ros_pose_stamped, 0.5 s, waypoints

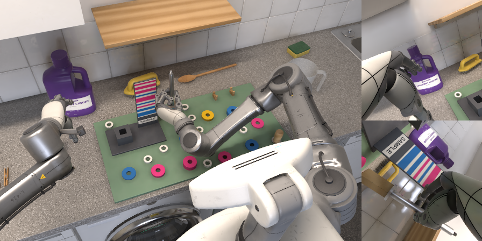R 692 -112 189, 84 -53 7, 53 84 -4, 10, tips 16 38 134, 26 64 135, 7 64 135, -11 47 60. L 652 236 245, 32 -28 -91, -94 5 -34, 104, tips 9 10 133, 25 -112 135, 6 -113 135, -11 -113 131. Camera -78 221 1054, 57 -28 -77, -41 -91 3
right_pose: {position: {x: 0.6918, y: -0.1120, z: 0.1887}, orientation: {x: 0.176, y: 0.657, z: -0.216, w: 0.700}}
right_gripper: {position: 0.0105}
right_thumb: {thumb_x: 0.0164, thumb_y: 0.0377, thumb_z: 0.1342}
right_index: {index_x: 0.0255, index_y: 0.0644, index_z: 0.1351}
right_middle: {middle_x: 0.0067, middle_y: 0.0643, middle_z: 0.1351}
right_ring: {ring_x: -0.0108, ring_y: 0.0471, ring_z: 0.0599}
left_pose: {position: {x: 0.6522, y: 0.2364, z: 0.2454}, orientation: {x: -0.654, y: 0.724, z: -0.215, w: 0.023}}
left_gripper: {position: 0.1037}
left_thumb: {thumb_x: 0.0088, thumb_y: 0.0099, thumb_z: 0.1331}
left_index: {index_x: 0.0249, index_y: -0.1124, index_z: 0.1349}
left_middle: {middle_x: 0.0065, middle_y: -0.1126, middle_z: 0.1353}
left_ring: {ring_x: -0.0114, ring_y: -0.1132, ring_z: 0.1313}

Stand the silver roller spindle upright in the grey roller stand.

right_pose: {position: {x: 0.6535, y: 0.0799, z: 0.2108}, orientation: {x: -0.009, y: 0.640, z: -0.108, w: 0.760}}
right_gripper: {position: 0.0000}
right_thumb: {thumb_x: 0.0154, thumb_y: 0.0568, thumb_z: 0.1272}
right_index: {index_x: 0.0235, index_y: 0.0549, index_z: 0.1323}
right_middle: {middle_x: 0.0061, middle_y: 0.0552, middle_z: 0.1310}
right_ring: {ring_x: -0.0108, ring_y: 0.0472, ring_z: 0.0599}
left_pose: {position: {x: 0.6520, y: 0.2367, z: 0.2455}, orientation: {x: -0.654, y: 0.725, z: -0.215, w: 0.023}}
left_middle: {middle_x: 0.0065, middle_y: -0.1125, middle_z: 0.1353}
